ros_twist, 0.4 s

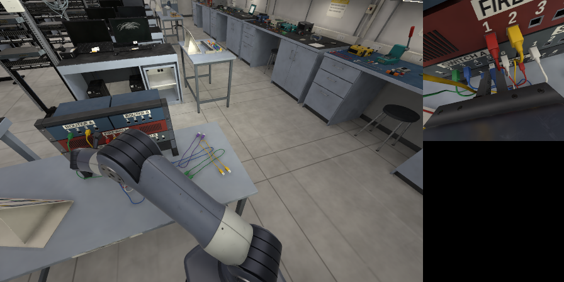R 647 409 163, 71 -1 -71, -1 -100 0, 13. Base. Head -20 45. Camera 18 127 753, 66 -24 -71, -34 -94 0

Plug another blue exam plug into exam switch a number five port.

twist: {linear: {x: 0.020, y: 0.000, z: 0.002}, angular: {x: 0.00, y: 0.00, z: 0.00}}
gripper: {position: 0.000}
cmd_vel: {linear: {x: 0.000, y: 0.000}, angular: {z: 0.000}}
head: {pan: 0.00, tilt: 0.00}
